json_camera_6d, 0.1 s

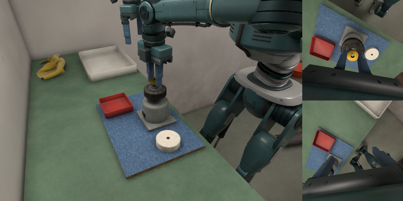R -66 -257 817, 5 83 56, 33 -54 77, 110. L 12 -67 665, 3 83 56, 62 43 -66, 29. Base. Camera 489, -3 -83 -56
{"right": {"position": [-0.066, -0.257, 0.817], "rotation": [-0.941, -0.153, 0.301, 0.334, -0.543, 0.771], "gripper": 0.110}, "left": {"position": [0.012, -0.067, 0.665], "rotation": [0.787, -0.362, 0.499, 0.616, 0.427, -0.662], "gripper": 0.029}, "base": [0.000, 0.000, 0.000]}

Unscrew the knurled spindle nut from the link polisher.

{"right": {"position": [-0.066, -0.257, 0.817], "rotation": [-0.941, -0.153, 0.301, 0.334, -0.542, 0.771], "gripper": 0.110}, "left": {"position": [0.012, -0.069, 0.665], "rotation": [0.406, -0.526, 0.748, 0.913, 0.202, -0.353], "gripper": 0.001}, "base": [0.000, 0.000, 0.000]}
